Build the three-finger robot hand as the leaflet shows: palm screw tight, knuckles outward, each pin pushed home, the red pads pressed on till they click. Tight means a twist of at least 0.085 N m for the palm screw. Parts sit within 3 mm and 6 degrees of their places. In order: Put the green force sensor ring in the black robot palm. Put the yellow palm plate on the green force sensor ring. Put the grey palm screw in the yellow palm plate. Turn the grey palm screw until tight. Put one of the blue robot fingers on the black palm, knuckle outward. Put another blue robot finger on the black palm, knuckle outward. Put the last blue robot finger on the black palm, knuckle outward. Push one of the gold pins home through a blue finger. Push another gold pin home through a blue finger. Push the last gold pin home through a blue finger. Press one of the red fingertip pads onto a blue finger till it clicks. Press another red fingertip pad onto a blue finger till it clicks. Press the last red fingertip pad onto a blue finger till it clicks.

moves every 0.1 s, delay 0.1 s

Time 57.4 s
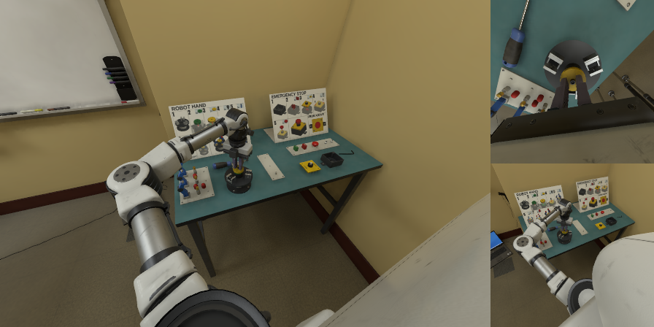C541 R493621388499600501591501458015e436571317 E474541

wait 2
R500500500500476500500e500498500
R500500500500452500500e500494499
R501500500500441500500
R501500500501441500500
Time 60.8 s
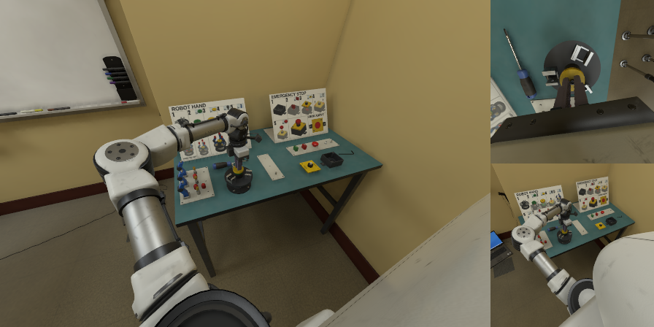C541 R493621388499600501543501410009e439555316 E474541

R499500500500523500500e499502500
R499500500500543500500
R499500500500554500500e498507501
R499500500500556500500
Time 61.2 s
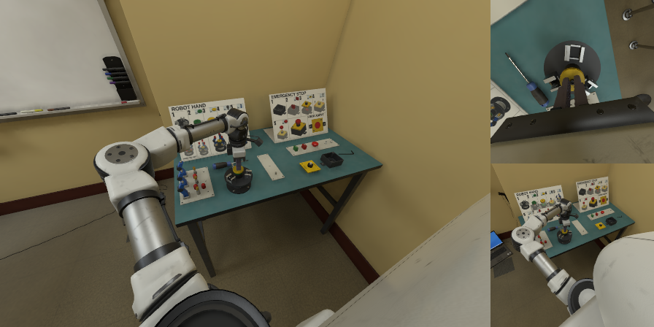C541 R493621388499600501484501401009e438557316 E474541

R499500501500557500500e498508501
R499500501500557500500
R499500501500557500500e499507501
R499500501500556500500
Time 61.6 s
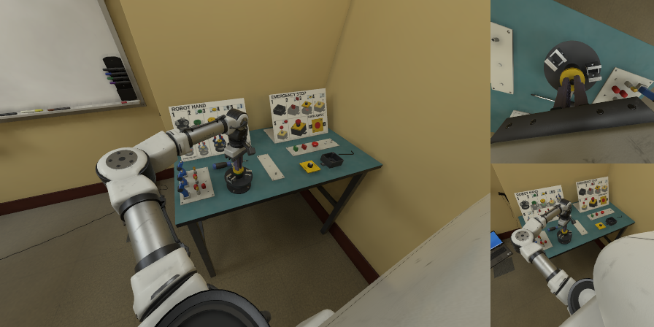C541 R493621388500600501423500437009e437561316 E474541

R499500501500556500500e499507501
R499500501500557500500
R500500502500557500500e500505501
R500500502500557500500
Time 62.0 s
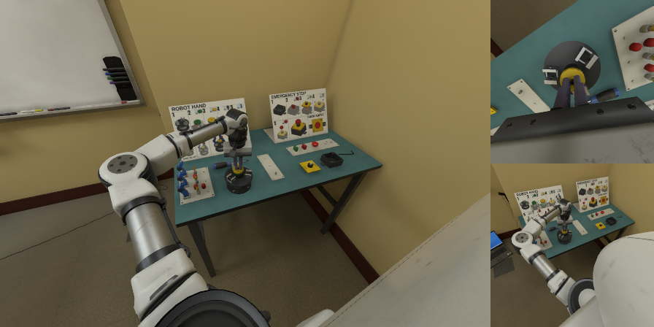C541 R493621388500600501401500513009e436564316 E474541

R500500501500557500500e500504501
R500500501500557500500
R500500501500557500500e499505500
R500500501500553500500
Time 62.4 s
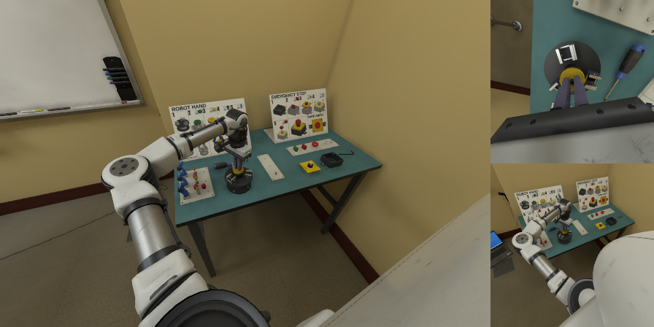C541 R493622388499600501442499581009e436567317 E474541

R500500500500534500500e500501500
hold
hold
hold
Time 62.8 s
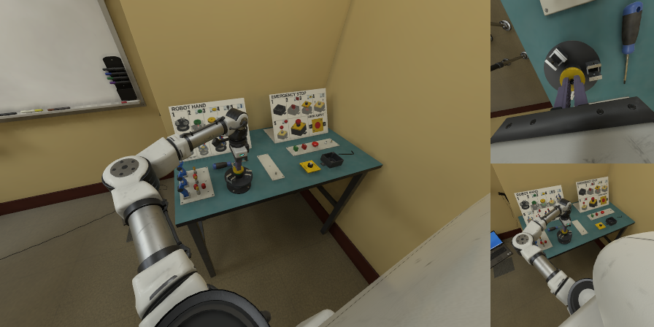C541 R493621388499600501468499595008e436567317 E474541

R500500500500506500500
R500500500500512500500
R500500500500518500500
R500500500500522500500
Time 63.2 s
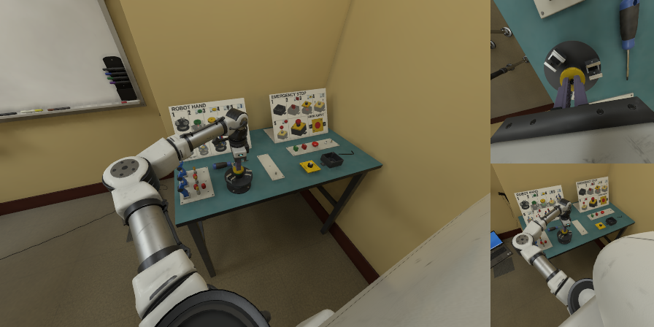C541 R493621388499600501483499599008e436568317 E474541

R500500500500519500500e500500500
R500500500500514500500
R500500500500511500500
R500500500500511500500
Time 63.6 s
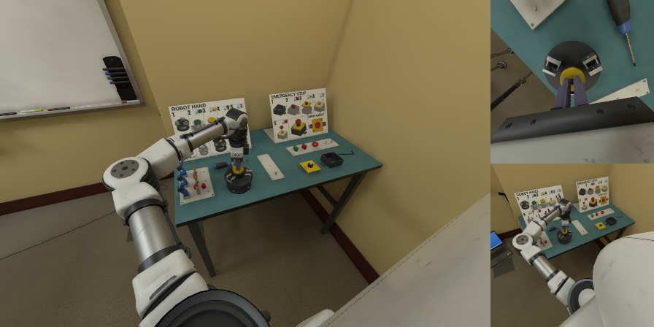C541 R493621388499600501506499600008e436568317 E474541

R500500500500511500500
R501500500500510500500
R500500500500497500500
hold
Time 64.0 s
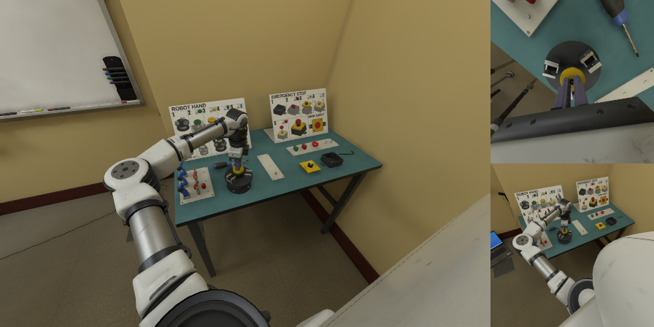C541 R493621388499600501514499599008e436569317 E474541

hold
hold
hold
R500500500500505500500
R500500500500512500500
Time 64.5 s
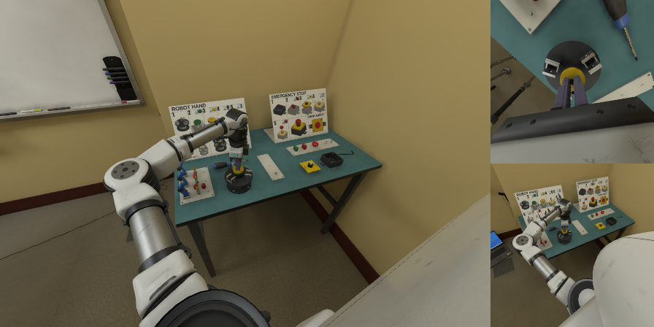C541 R493621388499600501512499599008e436569317 E474541

R500500500500518500500e500499500
R500500500500521500500
R500500500500497500500
hold
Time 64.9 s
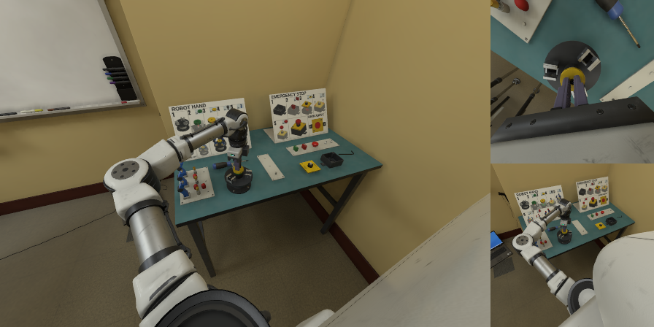C541 R493622388499600501529499596008e436569317 E474541

hold
R500500500500500500500
hold
R500500500500500500514
R500500500500500500512
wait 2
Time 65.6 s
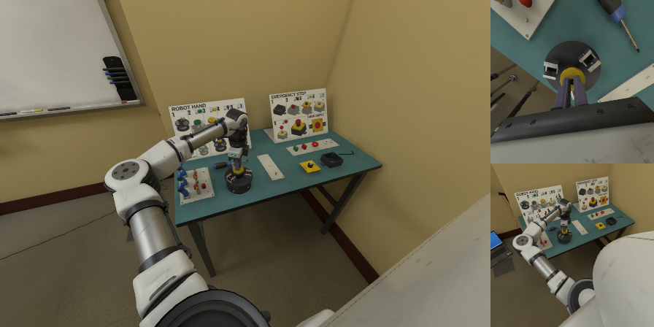C541 R493622388499600501523499597008e436569317 E474541

hold
hold
hold
R500497500
R499492500
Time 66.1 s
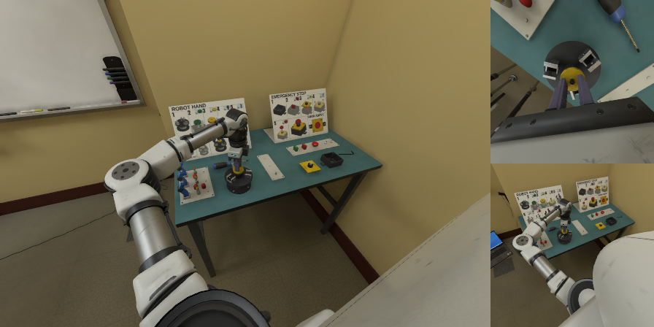C541 R493621388499600501523499597020e436569317 E474541

R495486501500499502500
R488482503499497504500
R476484506497494508500
R463489508496491512526e507484502
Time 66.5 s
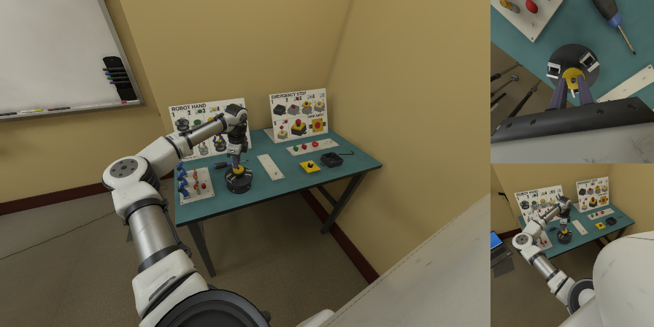C541 R489615389495600500520501598020e437565317 E474541

R451495511496488516500e509484503
R443500512496486519500e510488504
R441503513497486521500e512492506
R440503513498487522500
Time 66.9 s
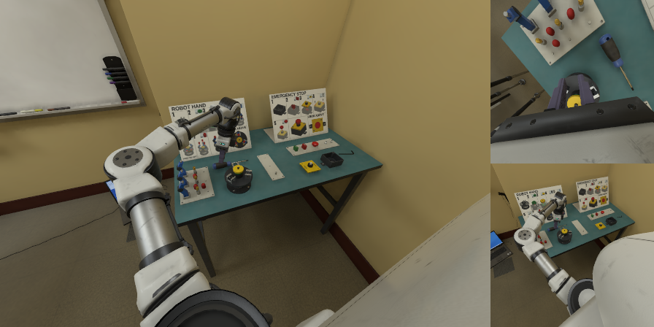C541 R465614394469595490498510600044e441560319 E474541

R440502513499487522500
R441502513500487522500
R444503513501488522500
R447505511501490520500e517509513
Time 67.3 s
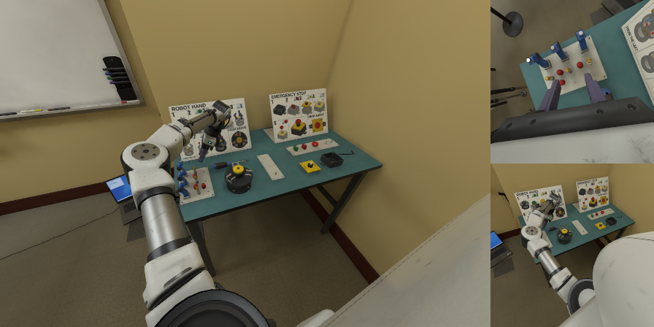C541 R444615399448583482479508598046e448562323 E474541

R456510508501492516500e513511509
R467514505502495512500
R479518502501498507500
R487520500
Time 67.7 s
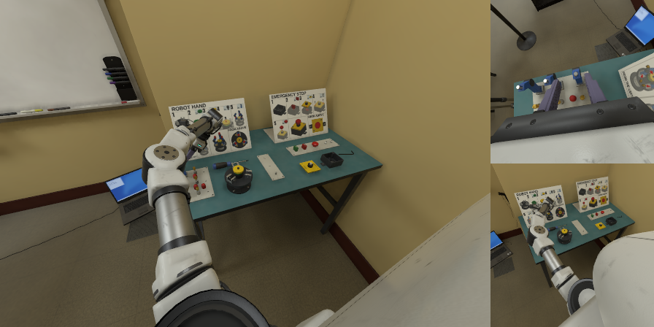C541 R427619402434572477468500595046e451567326 E474541

R494516499500500501500
R496512499
R498506499
hold
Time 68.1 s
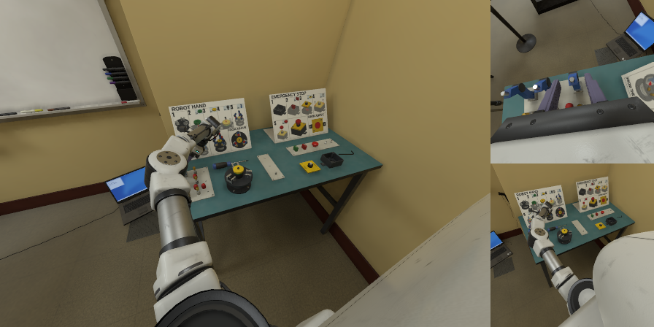C541 R424625401433570477468500595046e450570326 E474541

hold
hold
hold
R498503500500500500486
R496507499
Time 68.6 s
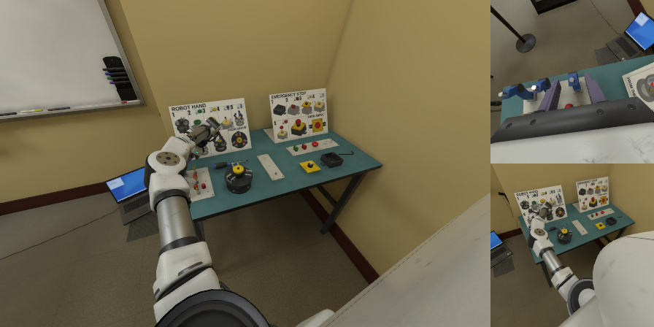C541 R424625401433571477468500595046e450570326 E474541

R492513498
R489517497
R489517497501501499500
R490514497
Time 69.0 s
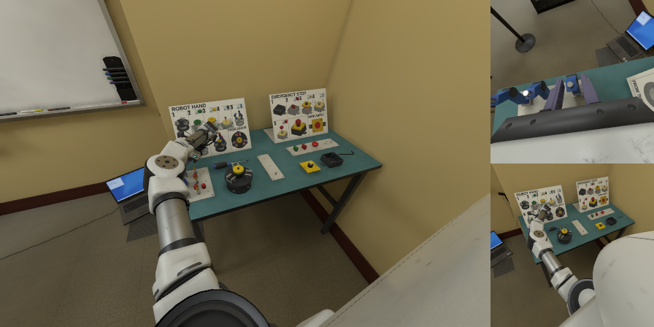C541 R420632400433571477468500595032e448573325 E474541

R493509498
R496506499
hold
hold
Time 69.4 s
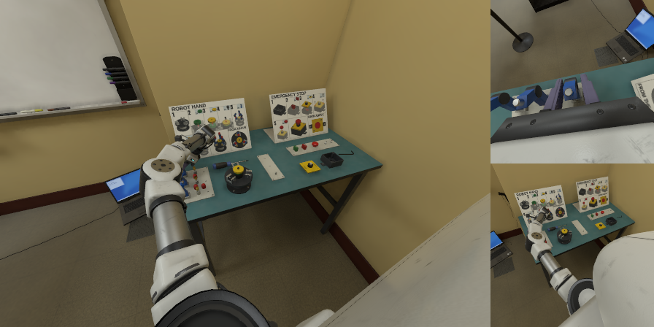C541 R418634400433571478469500595032e446574324 E474541

R500499500500500500468
hold
hold
hold
hold
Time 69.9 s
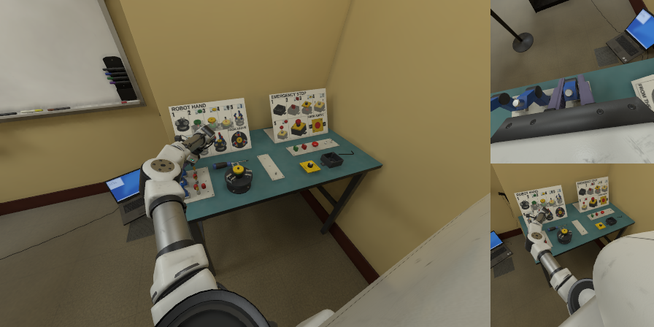C541 R418634400433571478469500595019e446574324 E474541

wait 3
R500498500
R500494500
R501485500500501500500e500487500
R504478500500503500500
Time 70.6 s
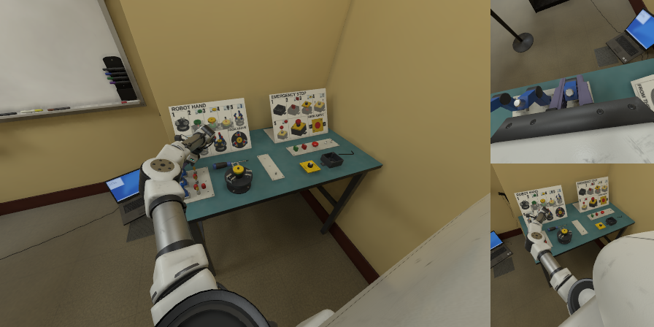C541 R418633400433571478469500595019e446572324 E474541

R512472501500509500500
R521472501500517500500
R533474502500527500500
R542478502500535500500
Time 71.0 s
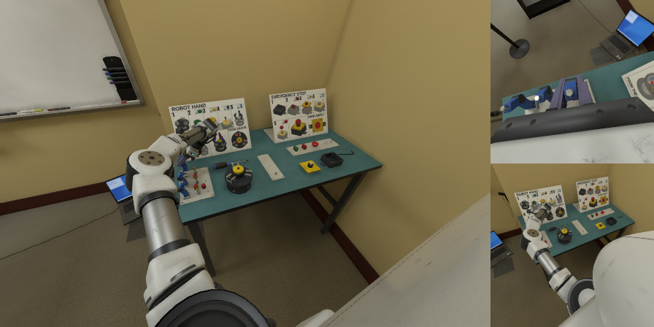C541 R424621400430571491486499599019e440561318 E474541

R548480503500539499500e483467476
R551482502500540499500e483477477
R553482502500540499500e481489478
R554482503500541499500e478501479
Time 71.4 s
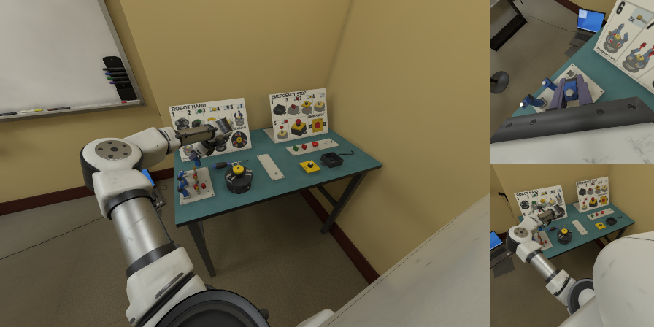C541 R445613401436571530541500591019e432551309 E474541

R554482503500541499500e480506482
R554483502500540500500e484502483
R549488501501535500500e489499487
R541494501501528499500e493501492
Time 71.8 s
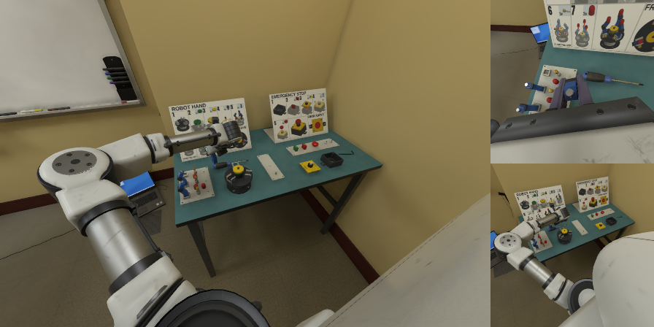C541 R467606401462570560584500554019e426551302 E474541

R529503502500518499500
R518510503500510499500
R510511503
R505508501500501500500
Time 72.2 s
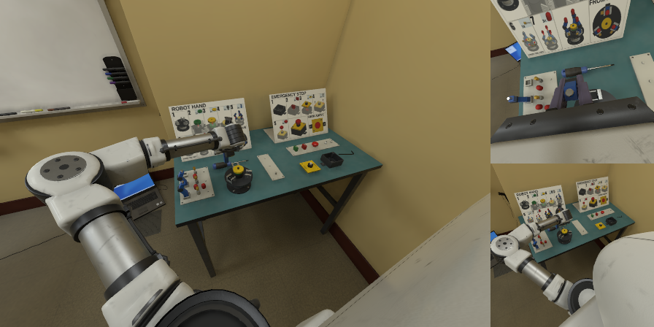C541 R478608402477570567594499533019e425554302 E474541

R502504500
hold
hold
hold
hold
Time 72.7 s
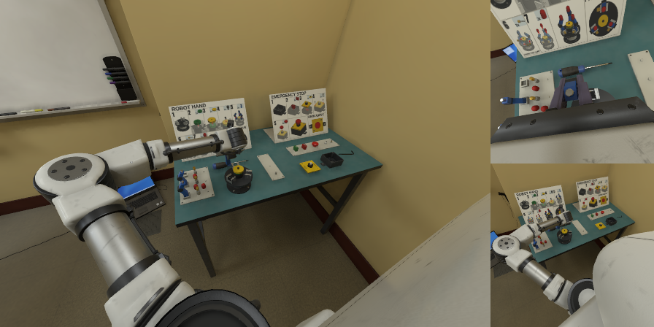C541 R479609402477570567594500533019e426554302 E474541

R506501502
R512503504
R517505505500501500500
R518506506
R514506504
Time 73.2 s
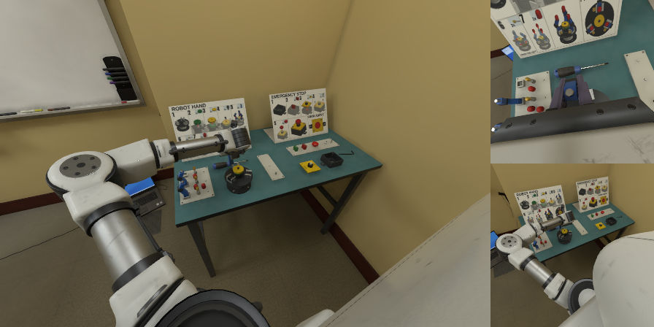C541 R484611403478571567595500532019e429556307 E474541

R508505502
R503503501
hold
hold
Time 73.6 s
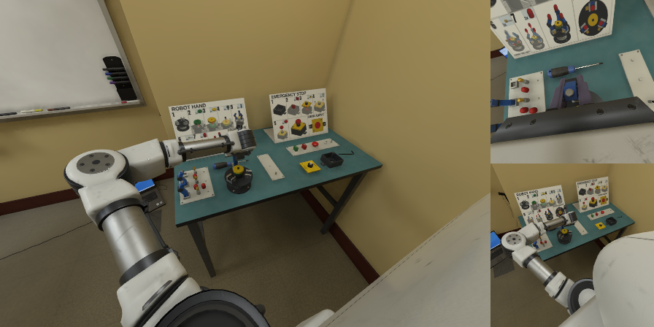C541 R487612404478570567595500532019e430557309 E474541

hold
R500500500
R501501499
R501503499
R501505500
R500506500
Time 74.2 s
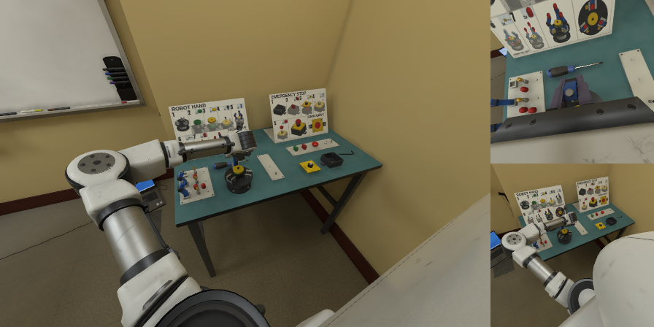C541 R488614404478571567595500532019e430557309 E474541

R500506500
R500506500
R500505500
R500505500
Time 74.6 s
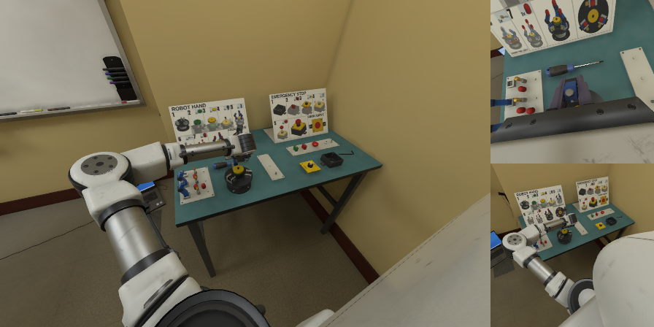C541 R487616404478570567595499532019e430559309 E474541

R500506500e501500501
R500506500
R500505500
R501505500
